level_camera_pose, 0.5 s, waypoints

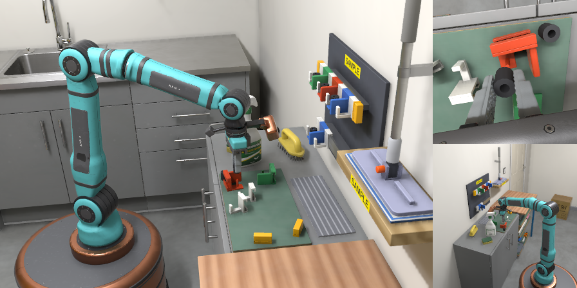R 28 832 1433, 0 100 -1, -20 0 98, 23. Base. Camera 1730, -2 46 89, 100 5 0
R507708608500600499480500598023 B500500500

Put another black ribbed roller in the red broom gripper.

R507711610500600500478500598000
